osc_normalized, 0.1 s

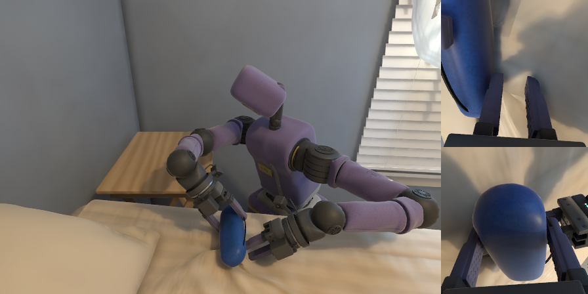R 440 141 748, -36 55 -75, -56 52 65, 58. L 446 213 720, 64 -54 -54, -37 41 -84, 21. Camera 747 487 1172, -56 -70 -45, -78 63 0

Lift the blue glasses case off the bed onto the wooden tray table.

[0.001, -0.003, 0.000, 0.000, 0.000, 0.000, -0.43, -0.003, 0.002, -0.004, -0.005, 0.006, 0.001, 0.06]
